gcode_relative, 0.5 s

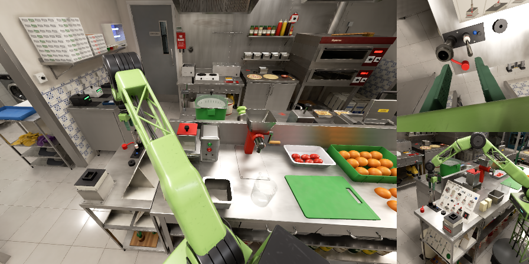R 994 -182 227, -1 0 -100, -64 77 1, 44. Camera 0 131 871, 55 -58 -60, -73 -69 0

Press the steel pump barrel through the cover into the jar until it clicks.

G91 G1 X18.4 Y-37.0 Z-11.9
